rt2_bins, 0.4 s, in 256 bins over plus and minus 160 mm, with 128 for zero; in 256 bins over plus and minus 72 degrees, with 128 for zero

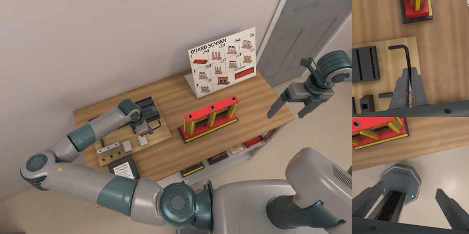R 405 -168 373, -3 9 -100, 5 -99 -9, 113. L 447 388 128, 9 -18 -98, -91 -41 -1, 6. Base. Camera 25 229 1084, 46 3 -89, 1 -100 -3

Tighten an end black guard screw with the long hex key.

0 172 189 120 149 131 139 188 154 69 163 112 121 128 255 128 128 128
